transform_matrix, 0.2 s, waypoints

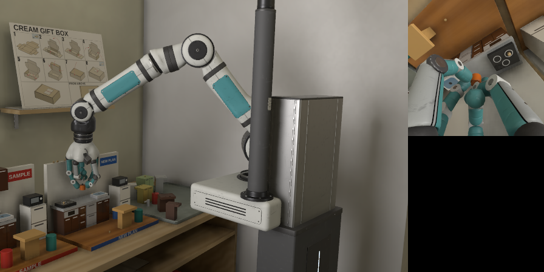R 522 357 169, 13 -6 -99, 97 20 12, 24, tips 0 -23 133, -13 4 121, 10 13 150, 12 -17 93, -15 -6 150. Base. Camera -687 1110 534, 66 -74 -14, -74 -67 3
matrix: -0.195 0.972 0.132 0.522 0.977 0.204 -0.060 0.357 -0.086 0.118 -0.989 0.169; gripper: 0.024; thumb: 0.000 -0.023 0.133; index: -0.013 0.004 0.121; middle: 0.010 0.013 0.150; ring: 0.012 -0.017 0.093; little: -0.015 -0.006 0.150
base: 0.000 0.000 0.000

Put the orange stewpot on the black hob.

matrix: -0.212 0.968 0.135 0.522 0.974 0.220 -0.051 0.394 -0.079 0.121 -0.990 0.165; gripper: 0.009; index: -0.015 0.005 0.119; middle: 0.004 0.008 0.147; little: -0.008 -0.002 0.147
